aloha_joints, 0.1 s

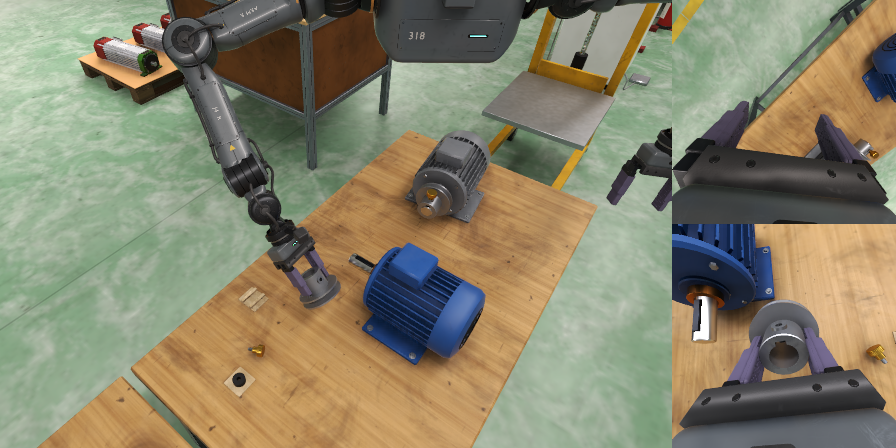R joints 61 68 -108 99 -12 3 -125, 449 -296 108, 37 51 -78, 83 -56 3, 55. L joints -12 94 -1 126 -66 -2 -56, 351 405 284, 13 -13 -98, -3 -99 13, 94. Torso joints 652. Base. Camera 1057 -233 924, -70 -1 -72, -2 100 0
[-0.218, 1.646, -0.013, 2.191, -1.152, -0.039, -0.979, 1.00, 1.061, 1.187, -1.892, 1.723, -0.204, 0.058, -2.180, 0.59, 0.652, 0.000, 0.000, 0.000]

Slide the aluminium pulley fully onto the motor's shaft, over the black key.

[-0.232, 1.649, -0.001, 2.190, -1.149, -0.039, -0.979, 1.00, 0.853, 1.255, -1.906, 1.717, 0.187, 0.247, -2.252, 0.48, 0.652, 0.000, 0.000, 0.000]
